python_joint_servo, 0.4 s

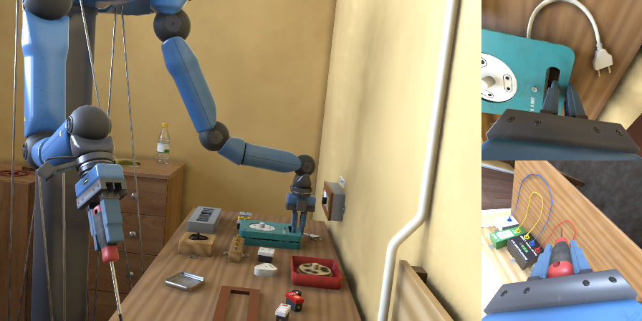R joints 20 0 114 0 -79 -98, 520 -377 222, 54 -20 -82, -81 14 -57, 33. L joints 44 20 63 0 -83 -101, 416 541 44, 0 -1 -100, 83 55 0, 16. Torso joints 830. Base. Camera 1153 -934 489, -55 82 -14, 82 57 9
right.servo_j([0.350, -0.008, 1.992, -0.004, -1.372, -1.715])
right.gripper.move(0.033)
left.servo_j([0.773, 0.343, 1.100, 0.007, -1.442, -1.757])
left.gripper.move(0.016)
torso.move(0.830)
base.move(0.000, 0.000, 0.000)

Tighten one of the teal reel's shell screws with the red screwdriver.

right.servo_j([0.349, -0.008, 1.992, -0.004, -1.372, -1.714])
right.gripper.move(0.000)
left.servo_j([0.775, 0.340, 1.087, 0.012, -1.414, -1.760])
left.gripper.move(0.000)
